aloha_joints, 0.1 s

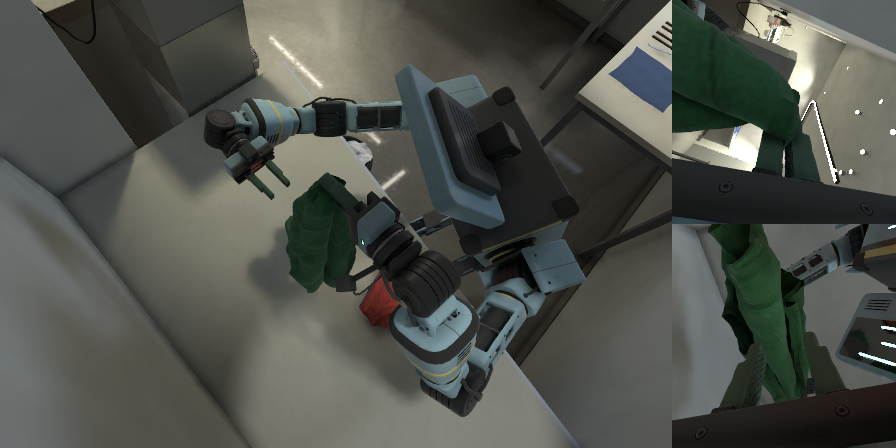R joints 118 14 -44 37 142 -106 -69, 599 -88 368, -48 87 -4, -87 -48 1, 37. L joints 134 30 -40 88 98 -60 -78, 535 61 619, 41 -91 -8, 16 -1 99, 5. Torso joints 314. Base. Camera 639 322 1117, -18 -36 -92, -96 27 8
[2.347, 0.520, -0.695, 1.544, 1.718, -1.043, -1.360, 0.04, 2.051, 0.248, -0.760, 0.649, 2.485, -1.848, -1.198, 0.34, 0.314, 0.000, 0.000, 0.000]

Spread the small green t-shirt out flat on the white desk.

[2.348, 0.520, -0.695, 1.543, 1.718, -1.044, -1.362, 0.00, 2.040, 0.258, -0.757, 0.679, 2.487, -1.831, -1.188, 0.34, 0.314, 0.000, 0.000, 0.000]
